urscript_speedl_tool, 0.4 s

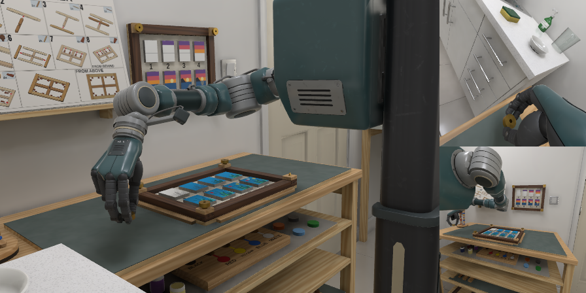R -181 259 720, 0 100 1, -23 1 -97, 18, tips 15 31 124, 24 64 125, 6 64 125, -10 43 56, -22 42 51. Base. Camera 357, -1 19 98, 100 4 0

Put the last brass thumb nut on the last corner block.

speedl(in_tool([0.002, -0.004, -0.002, 0.00, 0.00, 0.00]), a=5)
rq_move(245)
set_thumb([0.000, 0.000, 0.000])
set_index([0.000, 0.000, 0.000])
set_middle([0.000, 0.000, 0.000])
set_ring([0.000, 0.000, 0.000])
set_little([0.000, 0.000, 0.000])
set_base([0.002, -0.188, -0.008])
